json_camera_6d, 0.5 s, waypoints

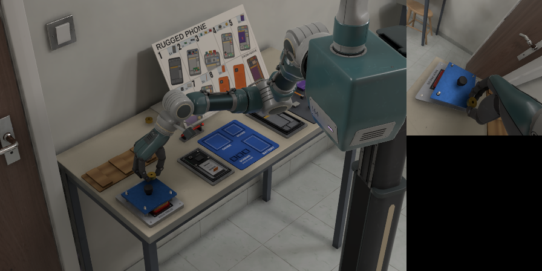R -149 111 1779, 2 80 60, -87 31 -38, 18, tips 16 30 124, 24 63 126, 6 63 125, -10 43 56, -22 42 51. Base. Camera 1205, -2 -80 -60
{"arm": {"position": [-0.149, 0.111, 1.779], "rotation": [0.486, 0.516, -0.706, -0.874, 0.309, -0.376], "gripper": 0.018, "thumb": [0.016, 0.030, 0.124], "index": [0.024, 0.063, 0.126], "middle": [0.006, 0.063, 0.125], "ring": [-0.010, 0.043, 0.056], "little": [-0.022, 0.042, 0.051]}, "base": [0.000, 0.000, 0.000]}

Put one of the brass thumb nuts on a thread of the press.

{"arm": {"position": [-0.150, 0.106, 1.777], "rotation": [0.252, 0.583, -0.773, -0.967, 0.173, -0.185], "gripper": 0.004, "thumb": [0.015, 0.039, 0.121], "index": [0.022, 0.056, 0.124], "middle": [0.006, 0.057, 0.123], "ring": [-0.010, 0.043, 0.056], "little": [-0.021, 0.042, 0.051]}, "base": [0.000, 0.000, 0.000]}
